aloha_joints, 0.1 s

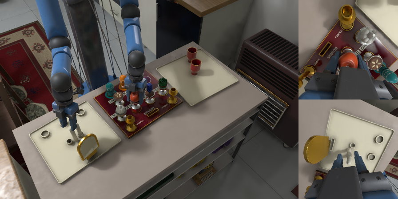R joints 22 17 91 -8 -97 36, 526 -428 135, 12 -19 -97, -87 -50 0, 38. L joints -31 30 62 6 -81 -29, 560 -103 91, 11 -20 -97, -86 -50 0, 53. Torso joints 716. Base. Camera 1229 -521 1029, -51 38 -77, 62 78 -2
[-0.545, 0.519, 1.088, 0.110, -1.406, -0.505, 0.56, 0.384, 0.289, 1.586, -0.137, -1.690, 0.633, 0.41, 0.716, 0.000, 0.000, 0.000]

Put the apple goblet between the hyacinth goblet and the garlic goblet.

[-0.542, 0.523, 1.068, 0.113, -1.392, -0.519, 0.53, 0.383, 0.284, 1.573, -0.137, -1.672, 0.636, 0.41, 0.716, 0.000, 0.000, 0.000]
